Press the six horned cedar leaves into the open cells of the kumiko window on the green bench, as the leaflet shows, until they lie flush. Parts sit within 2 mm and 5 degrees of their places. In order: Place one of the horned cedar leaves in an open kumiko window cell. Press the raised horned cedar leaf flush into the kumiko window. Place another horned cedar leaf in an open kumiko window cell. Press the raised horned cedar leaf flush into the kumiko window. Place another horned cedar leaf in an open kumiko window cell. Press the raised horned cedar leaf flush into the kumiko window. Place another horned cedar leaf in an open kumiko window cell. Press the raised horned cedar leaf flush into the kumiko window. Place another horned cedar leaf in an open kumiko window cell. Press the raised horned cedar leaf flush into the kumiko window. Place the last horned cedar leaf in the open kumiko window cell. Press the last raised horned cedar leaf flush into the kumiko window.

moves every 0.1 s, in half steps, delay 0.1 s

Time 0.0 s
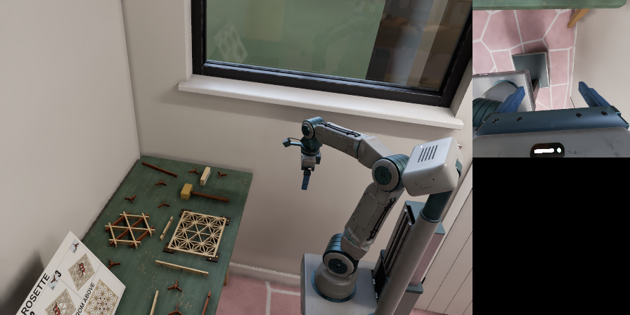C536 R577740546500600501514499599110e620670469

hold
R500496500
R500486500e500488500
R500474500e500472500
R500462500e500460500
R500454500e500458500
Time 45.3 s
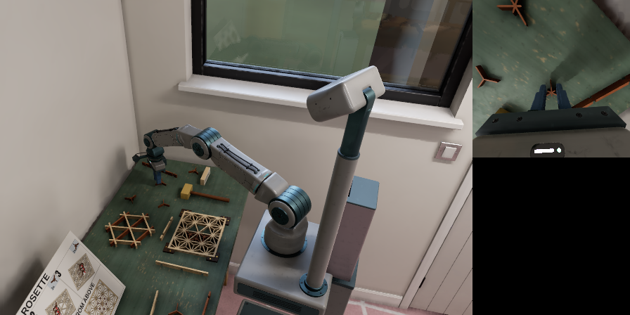C536 R422798603500600500450500587020e482705548

R500510500
hold
hold
R500500500500502500480
hold
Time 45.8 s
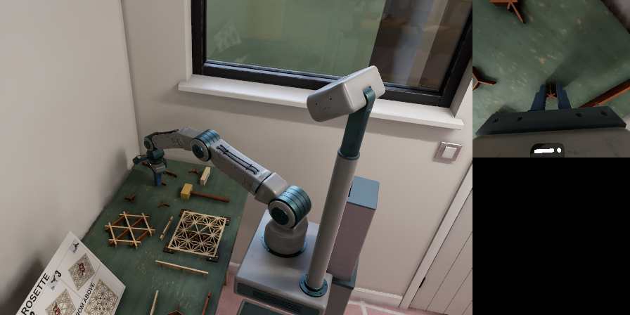C536 R422801603500600500450500587020e482707548

hold
hold
R502498500
R502486500
R500472500
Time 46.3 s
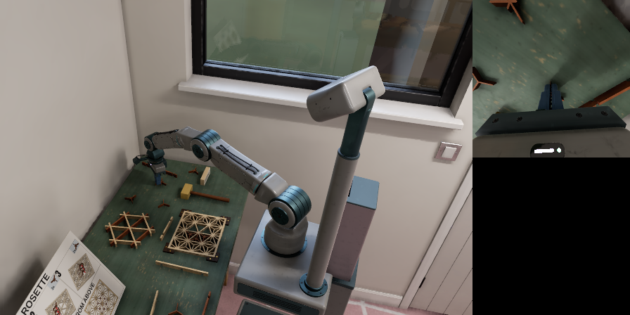C536 R422801603500600500451500587002e482707548

R500458500
R500454498
R500460500
R500476500
R500488500
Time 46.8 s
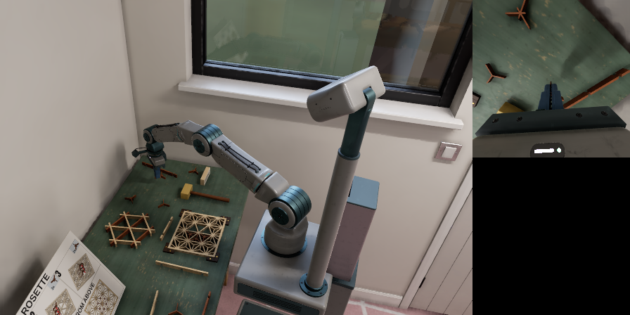C536 R422790603500600500451500587002e483700547

hold
hold
hold
R511496487
R525490469502502500500
R540482447502504498500e507416461
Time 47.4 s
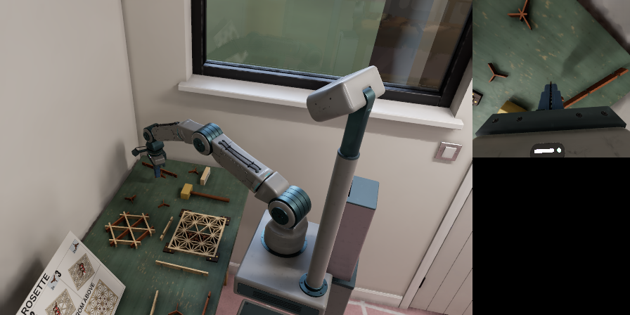C536 R423790602500600500451500587002e483697547

R552482431502506498500
R561488420502506496500
R568492415502508496500
R570496413502508496500
R568498413501506494500
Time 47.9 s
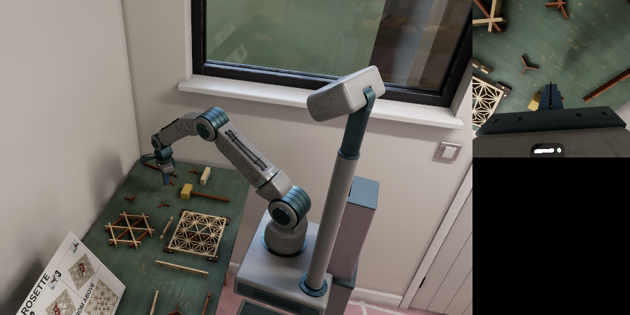C536 R437786584502600502456499590002e487674535

R568500413501506494500
R568500413502508496500
R568500413502508496500
R568500413501508494500
R568502413501506494500
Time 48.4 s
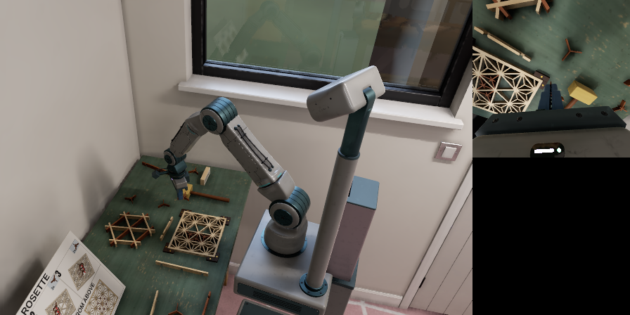C536 R455786560505600504462498593002e493658521

R568506415500506496500
R565518418500506496500
R561528420502506496500
R551536434
R540536447
